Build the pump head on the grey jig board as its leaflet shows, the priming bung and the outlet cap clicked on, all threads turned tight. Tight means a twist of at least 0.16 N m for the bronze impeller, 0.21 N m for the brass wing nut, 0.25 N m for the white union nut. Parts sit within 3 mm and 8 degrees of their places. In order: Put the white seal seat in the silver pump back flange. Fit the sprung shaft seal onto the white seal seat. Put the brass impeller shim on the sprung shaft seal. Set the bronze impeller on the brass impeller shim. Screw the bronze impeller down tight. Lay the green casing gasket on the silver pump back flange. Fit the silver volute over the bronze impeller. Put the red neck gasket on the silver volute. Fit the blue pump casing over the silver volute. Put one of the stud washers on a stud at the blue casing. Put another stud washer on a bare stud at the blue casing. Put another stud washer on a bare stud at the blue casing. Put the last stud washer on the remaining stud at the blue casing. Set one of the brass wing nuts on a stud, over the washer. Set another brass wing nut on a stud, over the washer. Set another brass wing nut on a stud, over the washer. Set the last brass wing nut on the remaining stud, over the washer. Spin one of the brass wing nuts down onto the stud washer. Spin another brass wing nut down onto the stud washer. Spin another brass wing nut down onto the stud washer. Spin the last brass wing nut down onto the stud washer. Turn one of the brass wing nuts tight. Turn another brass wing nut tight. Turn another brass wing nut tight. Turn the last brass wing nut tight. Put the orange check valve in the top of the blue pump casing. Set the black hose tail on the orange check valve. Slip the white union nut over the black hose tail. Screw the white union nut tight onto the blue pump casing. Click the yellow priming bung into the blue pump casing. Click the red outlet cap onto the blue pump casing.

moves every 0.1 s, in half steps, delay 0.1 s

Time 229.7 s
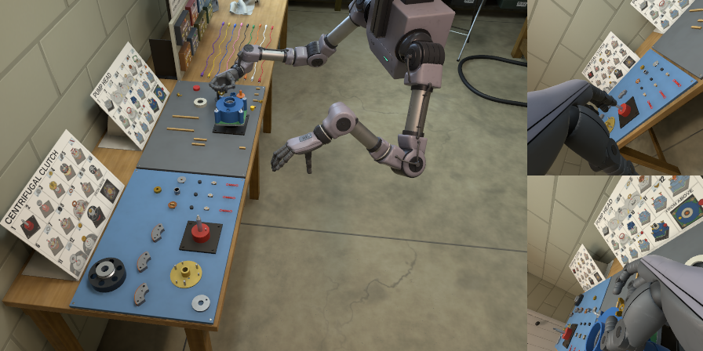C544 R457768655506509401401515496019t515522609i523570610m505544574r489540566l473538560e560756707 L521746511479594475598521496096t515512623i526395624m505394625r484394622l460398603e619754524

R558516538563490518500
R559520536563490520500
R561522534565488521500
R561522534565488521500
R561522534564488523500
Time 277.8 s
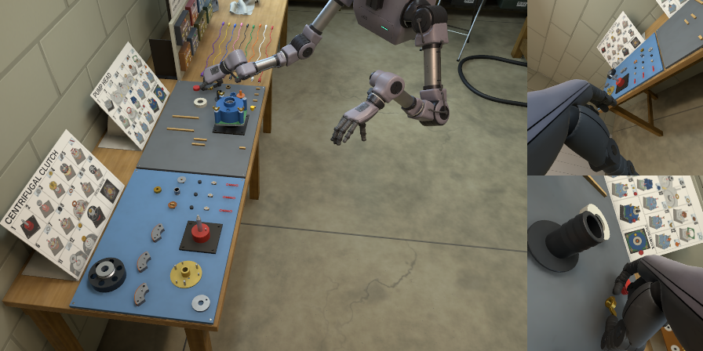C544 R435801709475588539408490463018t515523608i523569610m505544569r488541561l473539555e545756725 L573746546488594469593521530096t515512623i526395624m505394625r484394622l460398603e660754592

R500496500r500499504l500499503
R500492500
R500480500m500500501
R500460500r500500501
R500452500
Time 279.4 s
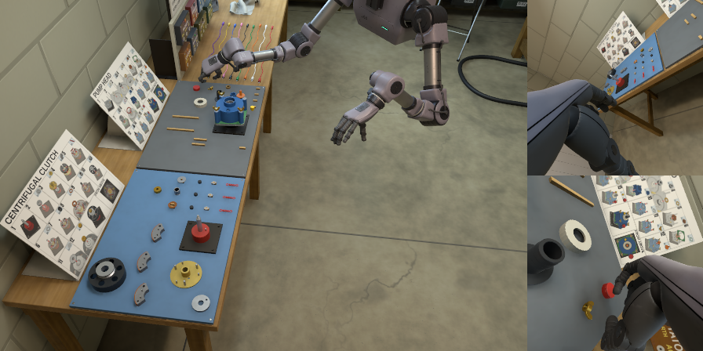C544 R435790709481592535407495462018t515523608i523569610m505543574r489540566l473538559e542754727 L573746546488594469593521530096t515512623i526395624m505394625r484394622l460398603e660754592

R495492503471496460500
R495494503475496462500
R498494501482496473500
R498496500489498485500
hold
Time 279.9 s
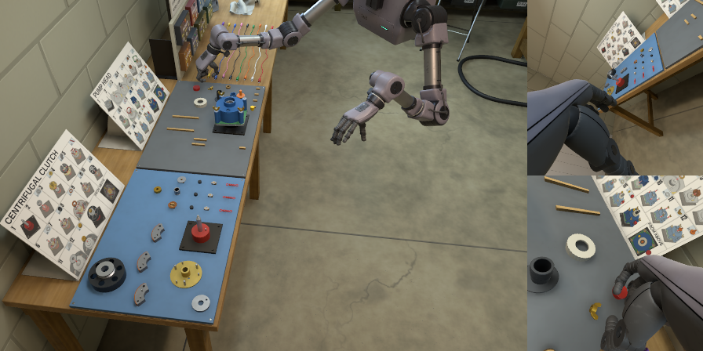C544 R435788709512598512411516458018t515523608i523569610m505543574r489540566l473538559e529742730 L572746546488594469593521530096t515512623i526395624m505394625r484394622l460398603e660754592

hold
hold
R500516502
R500534500
R500550500
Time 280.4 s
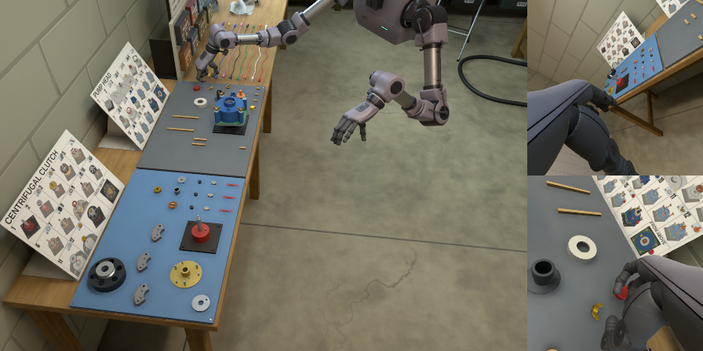C544 R435790708515598511411518457018t515523608i523569610m505543574r489540566l473538559e528741730 L572746546488594469593521530096t515512623i526395624m505394625r484394622l460398603e660754592

R500556500500502500500
R500542500
R500524500
R500510500
hold
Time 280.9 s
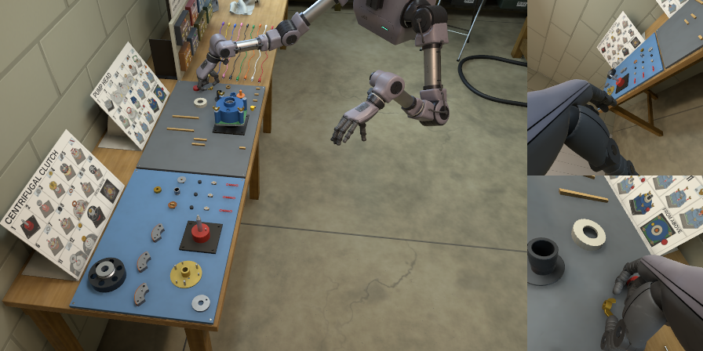C544 R435801708515598510411518458018t515523608i523569610m505543574r489540566l473538559e528740728 L573746546488594469593521530096t515512623i526395624m505394625r484394622l460398603e660754592

hold
hold
Rt500504500i500497500
Rt500505500i499495500
hold
hold
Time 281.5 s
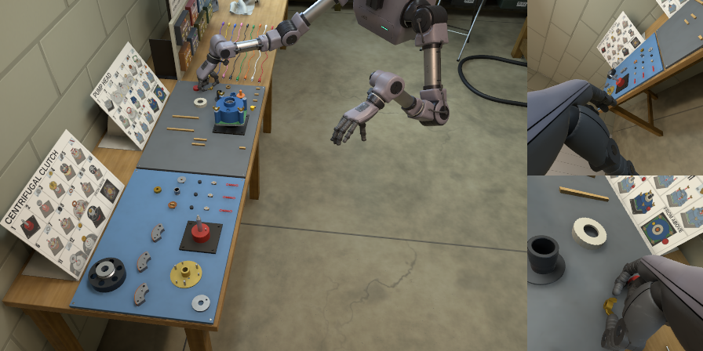C544 R435801708515598510411518458014t515526608i523567610m505543574r489540566l473538559e528741728 L573746546488594469593521530096t515512623i526395624m505394625r484394622l460398603e660754592

Rt501498500
Rt501501499i500497498m500500498r500500498l500500499
Ri500496498m500500497r500500497l500500497
Rt500503499i500496499m500500497r500500497
Rt500504499i500496499m500500497r500500497l500500498
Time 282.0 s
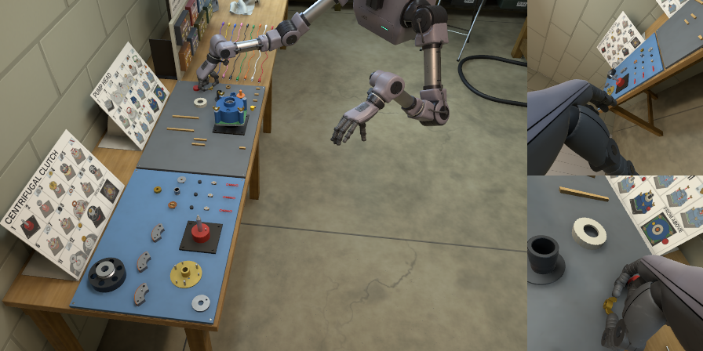C544 R435801708515598510411518458013t516526608i522564609m505543571r489540564l473538557e528741728 L573746546488594469593521530096t515512623i526395624m505394625r484394622l460398603e660754592

Rm500500497r500500497l500500498
Rt501505499i500495499m500500497r500500497l500500498
R500498500m500500497r500500497l500500498
R500494500
R500478500m500501498r500501498l500501498
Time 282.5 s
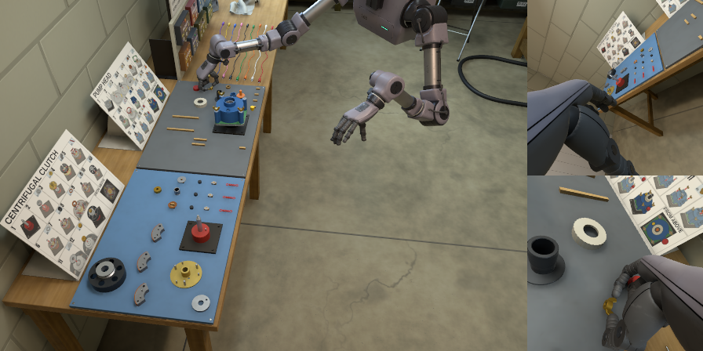C544 R435801708515598510411518458013t515526609i522564610m505544567r489540559l473538554e528741728 L573746546488594469593521530096t515512623i526395624m505394625r484394622l460398603e660754592

R500456500t501504499m500501498
R500434498502498500500i500496498m500500499r500502500l500501499
R503416495504494501500t501503498i500497498m500500501r500501501l500501501
R513416481509486506500
R525438465517472515500t501503499m500500502r500499502l500500502
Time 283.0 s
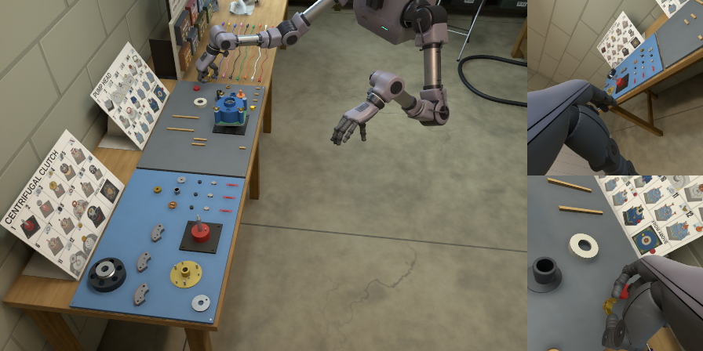C544 R435785708513598513412517456013t515526609i522564610m505544566r488542558l473539553e529742730 L572746546488594469593521530096t515512623i526395624m505394625r484394622l460398603e660754592

R538464450523462522500t501503499i500496498
R546478442528454528500t501504499i500495498r500500501l500499500
R549484438527450532500m500500499r500501499l500500499
R548486440522448535500m500500498r500501498l500501498
R550488441519448538500t501505498
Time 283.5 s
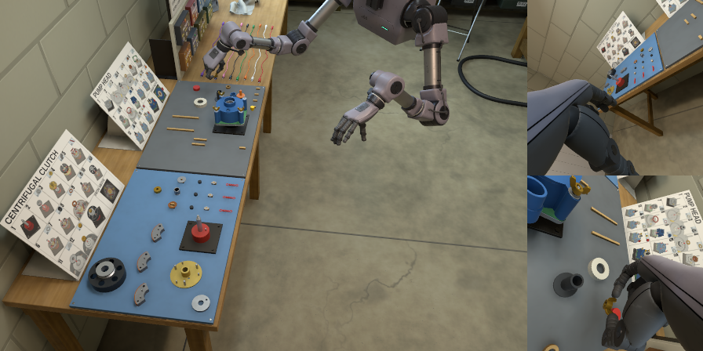C544 R444776696483593532429511431013t515526609i522564610m505544567r488542560l473539554e540751723 L573746546488594469593521530096t515512623i526395624m505394625r484394622l460398603e660754592

R549490445517450539500
R549488445512450540500
R547488446508448541500
R547490446504448542500
R546490448497450543500
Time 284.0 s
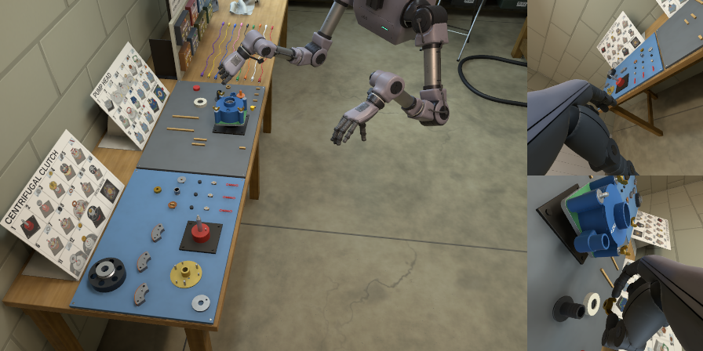C544 R456771680436573524468502405013t515526609i522564610m505544565r488542558l472540553e561763719 L573746546488594469593521530096t515512623i526395624m505394625r484394622l460398603e660754592

R544490449493448542500
R542490451490448541500
R542492451486448540500
R542492451482448539500
R540492448478446538500
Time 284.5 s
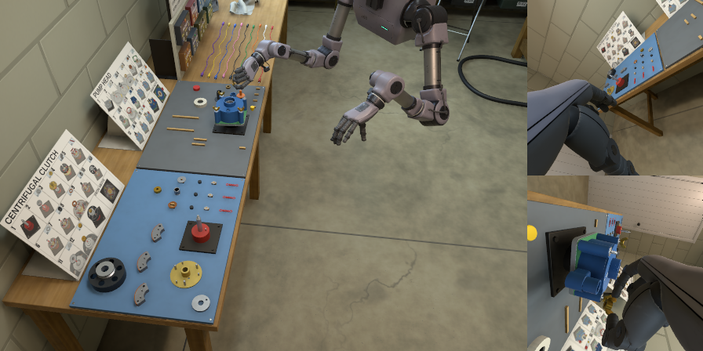C544 R468767663410538477521492403013t515526609i522564610m505544565r488542558l472540553e576770729 L573746546488594469593521530096t515512623i526395624m505394625r484394622l460398603e660754592

R538492450475446535500
R533496453474450530500
R526504463476458523500
R519510474481468516500
R508512485490482508500
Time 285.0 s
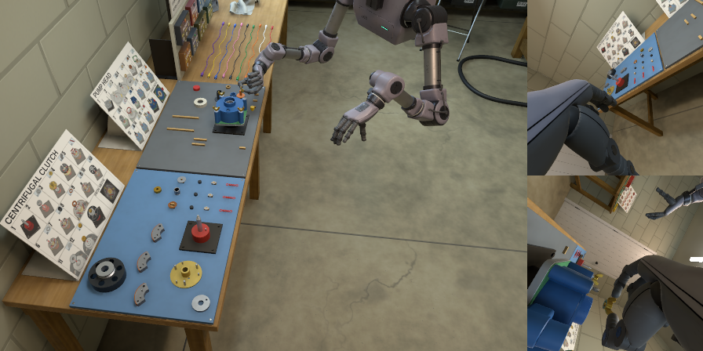C544 R477765650421506439559485421013t515526608i522564610m505544565r488542558l472540553e570769740 L573746546488594469593521530096t515512623i526395624m505394625r484394622l460398603e660754592

R503512495495492503500
R500508498
hold
hold
R500500500499498498500
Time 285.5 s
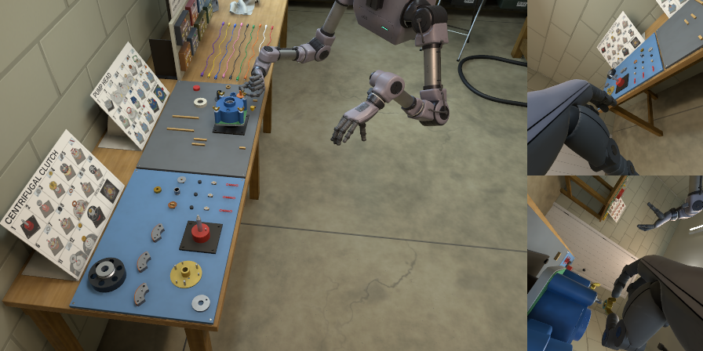C544 R479767648426500433566484427013t515526608i522564610m505544565r488542558l472540553e567768741 L573746546488594469593521530096t515512623i526395624m505394625r484394622l460398603e660754592

R500504500495498495500
R498506501492500492500
R498508501
R500510500
R500510500
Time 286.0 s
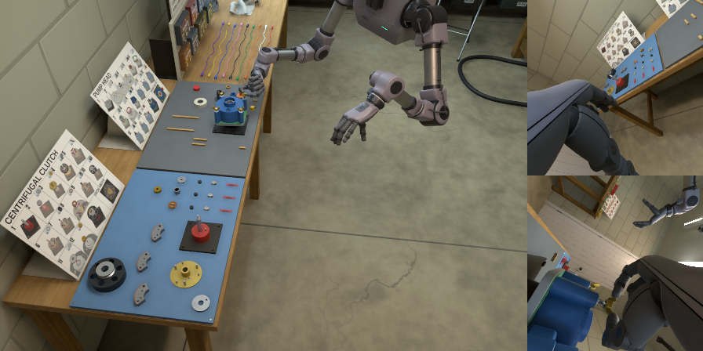C544 R478768648426500433566478428013t515526608i522564610m505544565r488542558l472540553e566768742 L573746546488594469593521530096t515512623i526395624m505394625r484394622l460398603e660754592

R500510500
R500510500
R500508500
R500500500
R499500498
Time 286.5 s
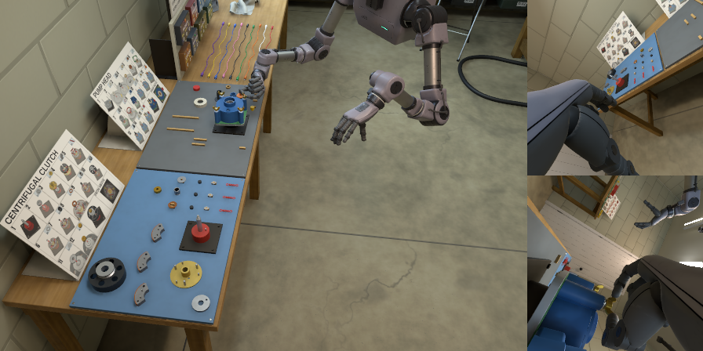C544 R479770648426500433566478428013t516526608i522564610m505544565r488542558l472540553e566768742 L572746546488594469593521530096t515512623i526395624m505394625r484394622l460398603e660754592

hold
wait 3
R500500500
hold
hold
hold
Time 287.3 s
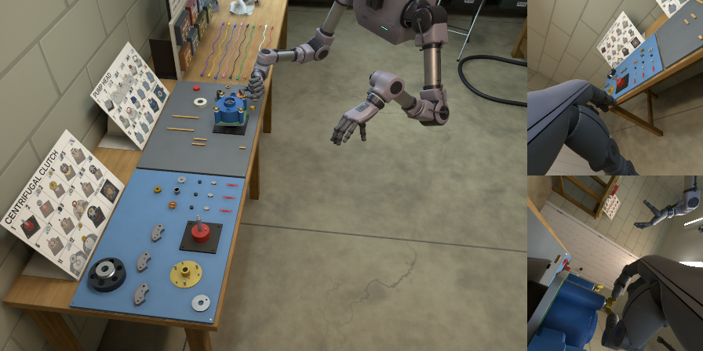C544 R479770648426500433566478428013t516526609i522564610m505544565r488542558l472540553e566768742 L573746546488594469593521530096t515512623i526395624m505394625r484394622l460398603e660754592

hold
Rt501502500i500497499
Rt500501500i500499500
Rt500499500i500501500
hold
Rt500498500i500502500
Rt500496500i501505500m500499503r500499503l500499503
Rt500498500m500500506r500499505l500499504
Rm500500506r500499505l500498505
Rt500501500m500500505r500499504l500499504
R499500498m500500503r500499503
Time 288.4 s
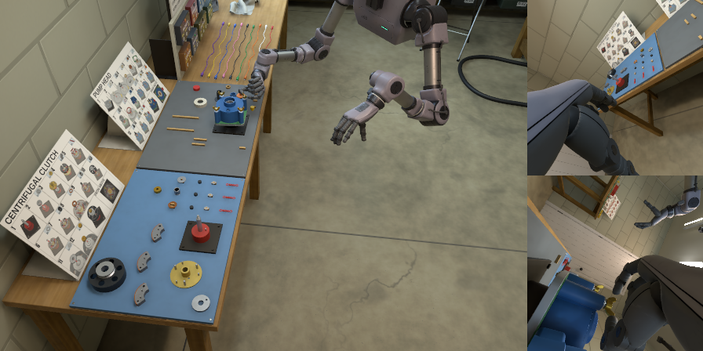C544 R479770648426500433566478428019t516522608i523570610m505544572r489541564l473538558e566768742 L573746546488594469593521530096t515512623i526395624m505394625r484394622l460398603e660754592

R499494498m500500502
R500486498
R500468500
R500442500
R500416500
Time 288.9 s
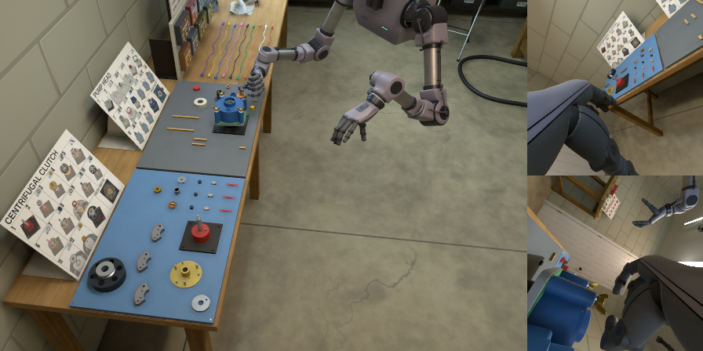C544 R479765648426500433566478428018t516523608i523570610m505544574r489540566l473538559e566768741 L573746546488594469593521530096t515512623i526395624m505394625r484394622l460398603e660754592

R500402500
R500408500
R500434500
R500462500
R500484500
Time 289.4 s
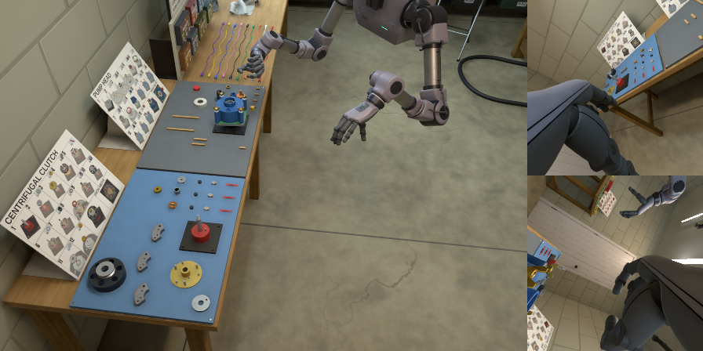C544 R478743648426500433566478428018t516523608i523570610m505544574r489540566l473538559e564767740 L572746546488594469593521530096t515512623i526395624m505394625r484394622l460398603e660754592

hold
hold
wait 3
R502502500
hold
hold
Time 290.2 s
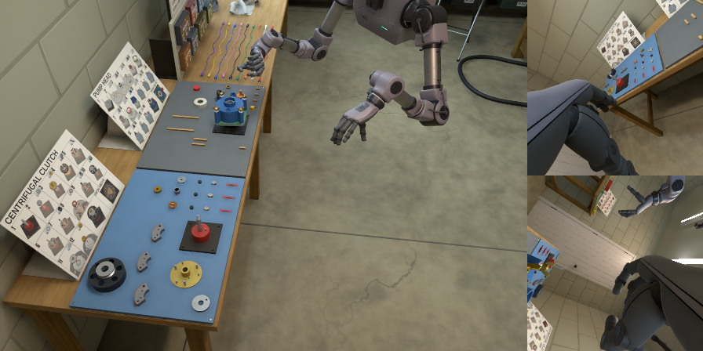C544 R479742648426500433566478428018t516523608i523570610m505544574r489540566l473538559e563767739 L572746546488594469593521530096t515512623i526395624m505394625r484394622l460398603e660754592

hold
R500496500 L500498500
R500490502e500490502 L500490500e500490500
R500478500e500478502 L500478500e500478500
R500468500e502466500 L500468500e500466500
R500458500e500460500 L500458500e500460500
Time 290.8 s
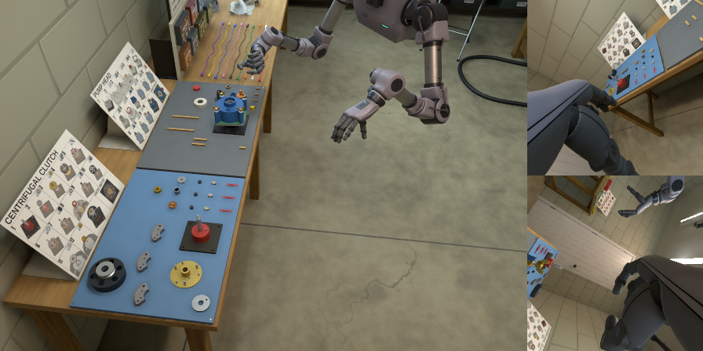C544 R479739648426500433566478428018t516523608i523570610m505544574r489540566l473538559e563765740 L573743546488594469593521530096t515512623i526395624m505394625r484394622l460398603e660752592

R500450500e498456500 L500450500e497454495
R500448500e498456500 L500446500e497454495
R500454500e500458500 L500452500e499456498
R500458500e500458500 L500458500e500458500
R500460500e500458500 L500460500e500460500
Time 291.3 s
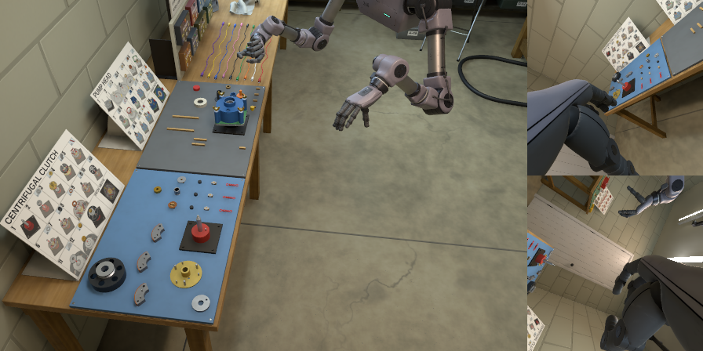C544 R479726648426500433566478428018t516523608i523570610m505544574r489540566l473538559e563753739 L573730546488594469593521530096t515512623i526395624m505394625r484394622l460398603e660740591

R500458500e500460500 L500460500e500460500
R500462500e500460500 L500462500e500462500
R500460500e500460500 L500460500e500460500
R500464500e502460500 L500462500e500460502
R500460500e500460500 L500460500e500460500
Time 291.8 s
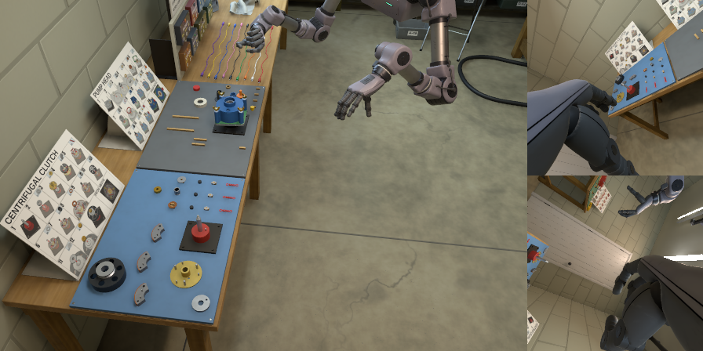C544 R479715648426500433566478428018t516523608i523570610m505544574r489540566l473538559e563742739 L573719546488594469593521530096t515512623i526395624m505394625r484394622l460398603e660729591

R500458500e500458500 L500458500e500458500
R500458500e500458500 L500458500e500458500
R500462500e500460500 L500462500e500460500
R500460500e500460500 L500460500e500460500
R500460500e500460500 L500460500e500460500
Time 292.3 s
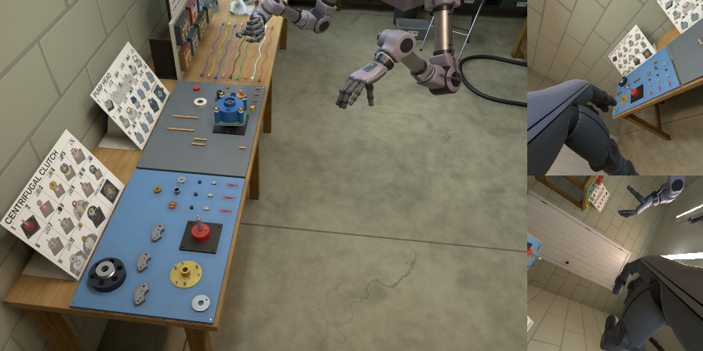C544 R479704648426500433566478428018t516523608i523570610m505544574r489540566l473538559e563731739 L573708546488594469593521530096t515512623i526395624m505394625r484394622l460398603e660718592

R500466500e501460502 L500466500e501462502
R500474500e503460503 L500474500e504466507
R500484500e501474502 L500484500e502476507
L500496500
hold
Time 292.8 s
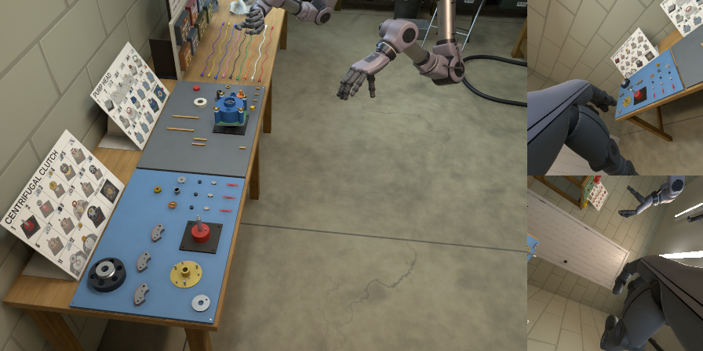C544 R479697648426500433566478428018t516523608i523570610m505544574r489540566l473538559e563721740 L572700546488594469593521530096t515512623i526395624m505394625r484394622l460398603e660708593

hold
hold
R500498500
B502501502
B510505513
B523512528
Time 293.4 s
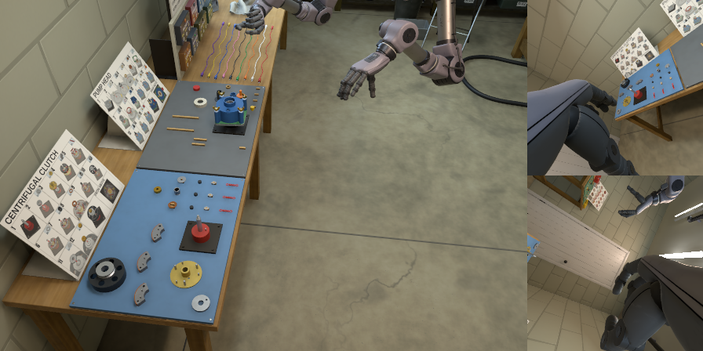C544 R479697648426500433566478428018t516523608i523570610m505544574r489540566l473538559e563721739 L573701546488594469593521530096t515512623i526395624m505394625r484394622l460398603e661708592

B536519544
B545524556
B550527562
B551528564
B548526560
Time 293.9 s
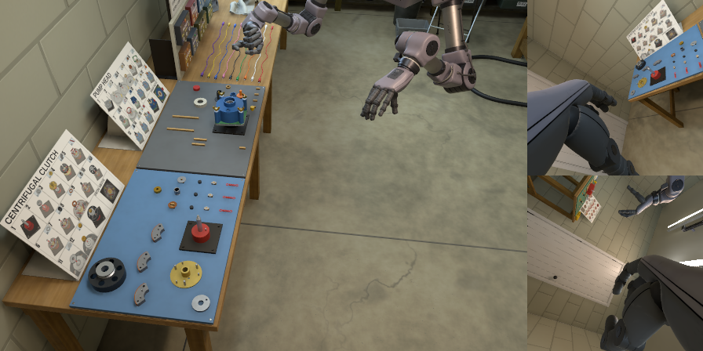C544 R479697602439500421577479440018t516523608i523570610m505544574r489540566l473538559e547721707 L589701519494594468586521545096t515512623i526395624m505394625r484394622l460398603e668708579

B542523553
B533517541
B520510525
hold
hold
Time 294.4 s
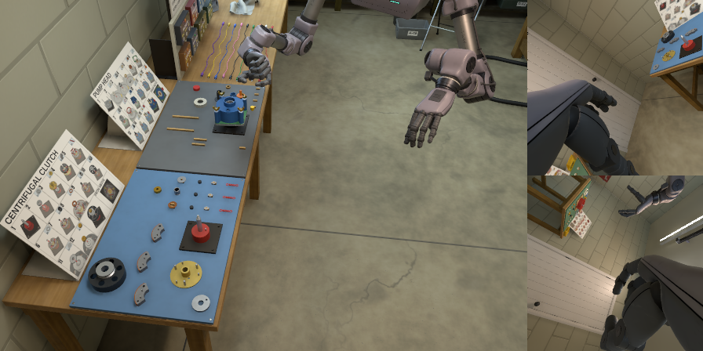C544 R488696555453500411586478455018t516523608i523570610m505544574r489540566l473538559e536721671 L611700492499594467577521560096t515512623i526395624m505394625r484394622l460398603e678708566

hold
hold
hold
hold
hold
Rt514508503i501510504m500500508r500500502
